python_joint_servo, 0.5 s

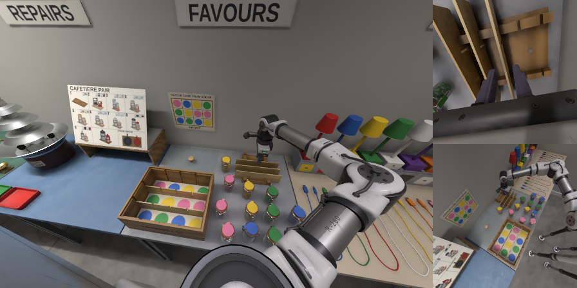R joints 46 97 -101 88 -83 80 -59, 804 -27 846, 0 0 -100, 99 17 0, 28. Torso joints 615. Base. Camera 249 26 1414, 70 23 -67, 31 -95 0
arm.servo_j([0.801, 1.684, -1.756, 1.541, -1.452, 1.393, -1.024])
arm.gripper.move(0.028)
torso.move(0.615)
base.move(0.000, 0.000, 0.000)

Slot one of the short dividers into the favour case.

arm.servo_j([0.790, 1.638, -1.801, 1.534, -1.496, 1.345, -1.013])
